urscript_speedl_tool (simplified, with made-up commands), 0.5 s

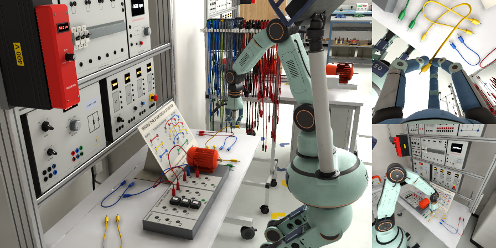R 221 693 1777, -1 100 1, 15 -1 99, 4, tips 0 -20 145, 5 0 146, -5 2 147. Base. Camera 881, -1 36 93, 100 3 0

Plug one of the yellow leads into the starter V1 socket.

speedl(in_tool([-0.001, -0.046, -0.293, -0.07, 0.12, 0.00]), a=5)
rq_move(228)
set_thumb([0.000, 0.000, 0.000])
set_index([0.000, 0.000, 0.000])
set_middle([0.000, 0.000, 0.000])
set_base([0.000, 0.000, 0.000])
